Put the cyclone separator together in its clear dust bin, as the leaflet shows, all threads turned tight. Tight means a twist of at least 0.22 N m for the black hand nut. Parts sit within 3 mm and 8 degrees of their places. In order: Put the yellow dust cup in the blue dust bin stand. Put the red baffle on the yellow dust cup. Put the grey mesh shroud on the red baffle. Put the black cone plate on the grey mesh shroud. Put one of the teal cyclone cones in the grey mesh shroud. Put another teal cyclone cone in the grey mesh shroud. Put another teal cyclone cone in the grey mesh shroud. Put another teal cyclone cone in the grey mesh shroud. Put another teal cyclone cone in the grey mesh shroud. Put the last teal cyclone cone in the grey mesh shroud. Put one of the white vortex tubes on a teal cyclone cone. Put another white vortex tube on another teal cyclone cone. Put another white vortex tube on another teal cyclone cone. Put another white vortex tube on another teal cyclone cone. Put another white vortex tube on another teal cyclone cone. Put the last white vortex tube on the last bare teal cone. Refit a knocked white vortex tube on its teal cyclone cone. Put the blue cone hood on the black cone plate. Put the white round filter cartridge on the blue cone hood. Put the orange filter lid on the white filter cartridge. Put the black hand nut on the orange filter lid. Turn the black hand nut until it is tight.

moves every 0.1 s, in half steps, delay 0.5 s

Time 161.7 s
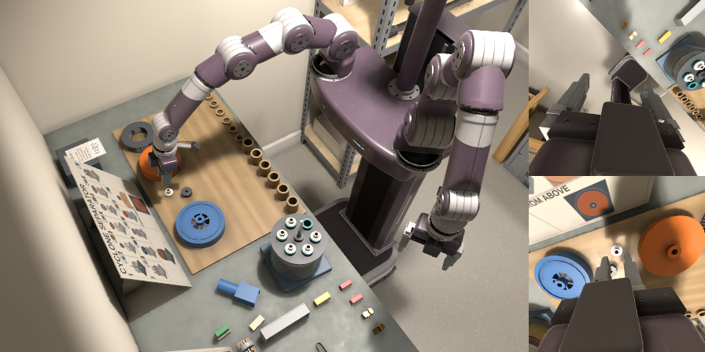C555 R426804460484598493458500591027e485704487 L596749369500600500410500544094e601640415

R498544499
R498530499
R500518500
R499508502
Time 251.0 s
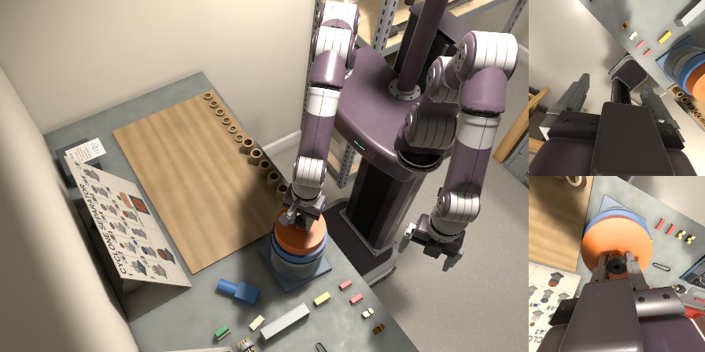C555 R527769401500600500590500457034e540670457 L596749369500600500410500544094e601639414

R504498501500606500500
R504498499498608499500
R504498499498608499500
R504498499498606499500
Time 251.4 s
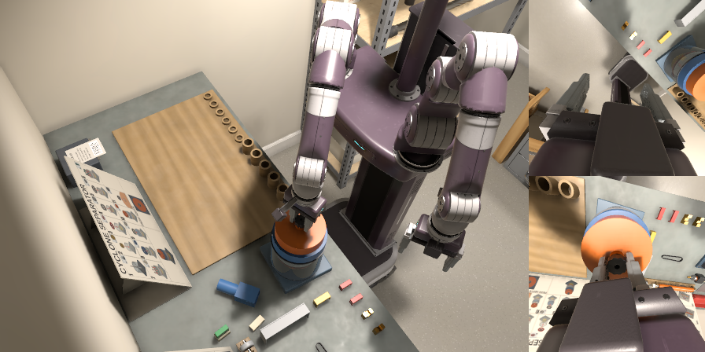C555 R527769401500600500573501432034e540670457 L596749369500600500410500544094e601639414

R504498499498606499500
R503498497498606499500
R503498497498608499500
R503498497498608499500
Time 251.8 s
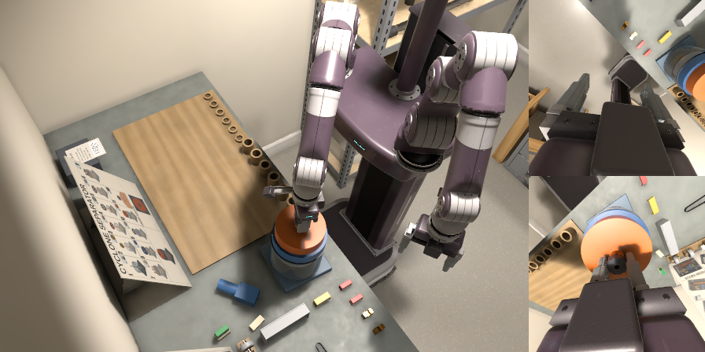C555 R527769401499600501504501400034e540671457 L596749369500600500410500544094e601639414

R503498497498608499500
R501498496498606499500
R501498496498608499500
R501498496498608499500
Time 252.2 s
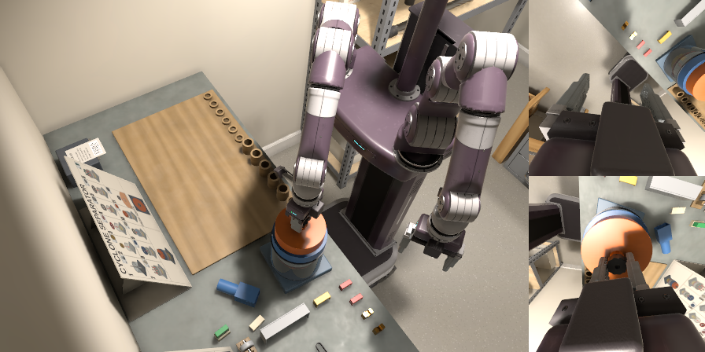C555 R527769402500600501433500426034e540671456 L596749369500600500410500544094e601639414

R501498498498608499500
R501498498498608499500
R501498498498608499500
R499498498498606501500
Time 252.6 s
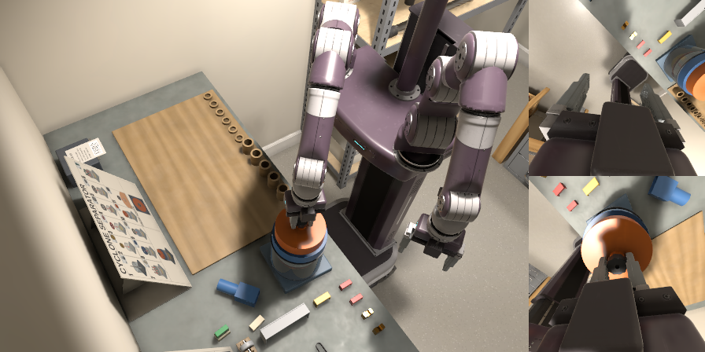C555 R527769402500600501400500495034e540671456 L596749369500600500410500544094e601639414

R498498499498606501500
R498498499498608501500
R500498500499608502500
R500498500500608500500
